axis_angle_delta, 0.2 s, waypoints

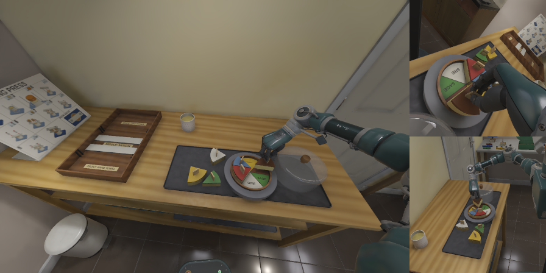R 486 -321 1091, -5 4 -100, -18 98 5, 1, tips 15 38 124, 24 53 126, 6 54 125, -10 42 56, -22 41 51. Base. Camera 135 -12 1600, 70 -4 -71, -7 -100 0

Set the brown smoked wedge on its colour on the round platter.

position: 0.0 0.0 -0.3; rotation: -0.61 -0.79 -0.10 0.1; gripper: 0.0; thumb: 0.1 1.5 -0.6; index: -0.2 -0.8 -0.3; middle: 0.0 -0.6 -0.2; ring: 0.0 0.0 0.0; little: 0.0 0.0 0.0
base: 0.0 0.0 0.0
